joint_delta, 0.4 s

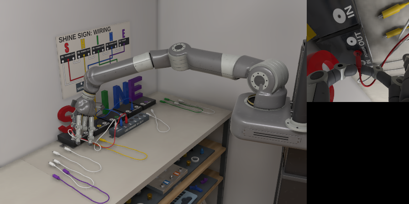R joints 24 86 67 52 132 -61 77, 873 70 61, 30 25 -92, -76 64 -7, 7, tips 0 -14 157, 30 112 167, 0 16 159, -30 115 166. Torso joints 873. Base. Camera 57 1248 804, 31 -86 -40, -94 -34 -1

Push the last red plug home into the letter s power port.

R565539557526532542424493t500502499i500493504m500496499r500498501 B500500500
